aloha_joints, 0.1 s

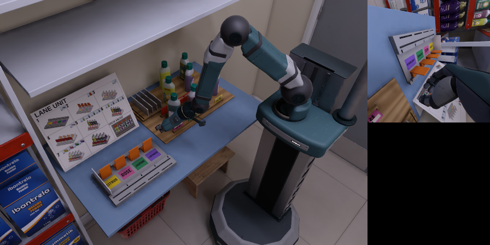R joints 50 43 127 -40 -63, 377 -410 988, -13 -68 -72, 99 -7 -11, 19, tips 16 30 125, 21 63 125, 4 63 126. Torso joints 796. Base. Camera 978 349 2022, -48 -50 -72, -73 69 1
[0.868, 0.745, 2.218, -0.696, -1.095, 0.19, 0.016, 0.030, 0.125, 0.021, 0.063, 0.125, 0.004, 0.063, 0.126, 0.796, 0.000, 0.000, 0.000]

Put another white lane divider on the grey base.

[0.929, 0.741, 2.121, -0.562, -1.126, 0.20, 0.016, 0.030, 0.125, 0.021, 0.063, 0.125, 0.004, 0.063, 0.126, 0.796, 0.000, 0.000, 0.000]
